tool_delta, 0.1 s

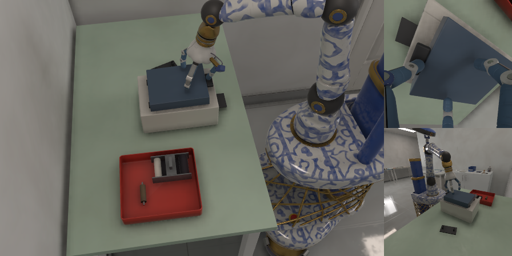R -9 966 894, -24 97 -3, -96 -24 -13, 89, tips 0 -50 146, 46 27 146, -47 27 147. Base. Camera 1137, -1 82 58, 100 2 0

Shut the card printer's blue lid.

R500498510499500500503t500495501i500500500m500500500 B500500500
